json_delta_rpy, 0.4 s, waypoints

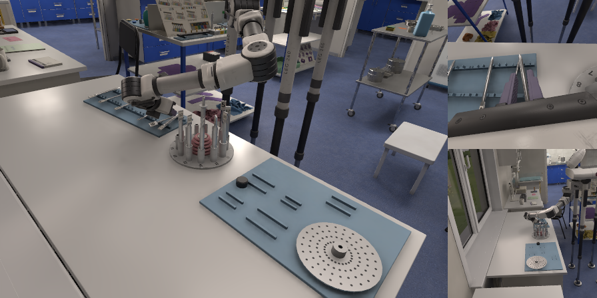R 547 -34 62, -75 -25 -61, -32 95 1, 19. Base. Camera 1138 751 529, -64 -56 -53, -69 72 7

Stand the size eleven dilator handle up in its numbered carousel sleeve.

{"arm": {"position": {"x": 0.4, "y": -0.2, "z": -3.0}}}
